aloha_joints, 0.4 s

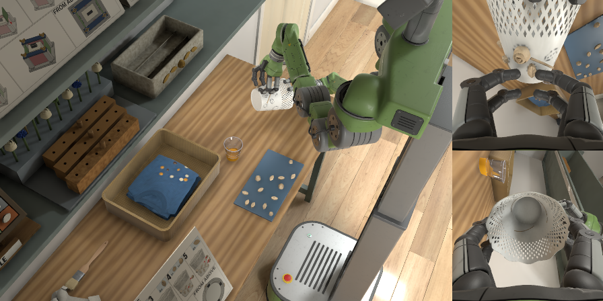R joints 50 -7 34 32 140 -135 -84, 438 -247 161, 57 81 14, -28 3 96, 112, tips 18 -65 147, 18 64 147, -18 64 147, -18 -62 147. L joints -49 33 34 35 29 -132 57, 501 -168 227, 20 26 -95, -80 59 -1, 20, tips 18 18 130, 18 -18 131, -18 -18 131, -18 18 130. Torso joints 831. Base. Camera -22 1138 1606, 28 -55 -78, -87 -49 3
[-0.859, 0.571, 0.586, 0.614, 0.507, -2.301, 0.992, 0.16, 0.018, 0.018, 0.130, 0.018, -0.018, 0.131, -0.018, -0.018, 0.131, -0.018, 0.018, 0.130, 0.868, -0.129, 0.597, 0.556, 2.447, -2.364, -1.468, 0.89, 0.018, -0.065, 0.147, 0.018, 0.064, 0.147, -0.018, 0.064, 0.147, -0.018, -0.062, 0.147, 0.831, 0.000, 0.000, 0.000]

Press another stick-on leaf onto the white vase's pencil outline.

[-0.860, 0.554, 0.601, 0.622, 0.513, -2.311, 0.998, 0.24, 0.018, 0.024, 0.131, 0.018, -0.024, 0.131, -0.018, -0.024, 0.131, -0.018, 0.024, 0.130, 0.867, -0.127, 0.596, 0.554, 2.453, -2.372, -1.467, 0.77, 0.018, -0.034, 0.150, 0.019, 0.024, 0.148, -0.017, 0.025, 0.148, -0.017, -0.025, 0.148, 0.831, 0.000, 0.000, 0.000]
